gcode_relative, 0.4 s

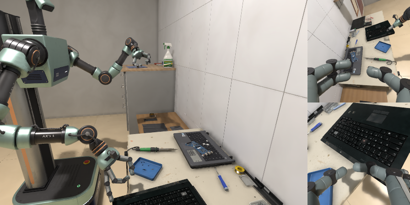R 469 -490 95, 61 -31 -73, -67 -70 -25, 55, tips 0 -30 138, 12 -2 131, -12 84 142. L 612 71 493, 30 -76 -58, -92 -6 -40, 26, tips 0 22 130, 12 -21 131, -12 -21 130. Camera 486 -1007 575, 16 94 -30, 98 -17 -1

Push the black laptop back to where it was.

T1 G91 G1 X-26.1 Y10.4 Z-14.7 A-0.2 B2.2 C1.1 S54.3
T2 G91 G1 X0.0 Y0.0 Z0.0 A0.0 B0.0 C0.0 S26.7
